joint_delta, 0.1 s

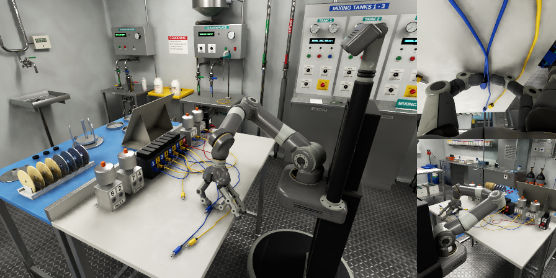R joints 26 66 99 122 -89 76 -100, 379 372 5, -1 34 -94, -100 7 3, 14, tips 0 -19 157, 30 125 156, 0 18 160, -30 125 156. Torso joints 599. Base. Camera 48 1048 668, 41 -81 -42, -90 -45 -2

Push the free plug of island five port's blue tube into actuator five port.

R499502498500500499501492t500504502i500500500m500495500r500500500 B500500500
